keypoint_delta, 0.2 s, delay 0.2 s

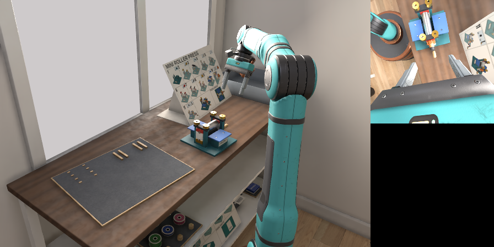R 208 545 1327, -27 91 -31, -75 0 66, 80. Camera 740, 1 47 88, 100 -2 0

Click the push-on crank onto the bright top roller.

done
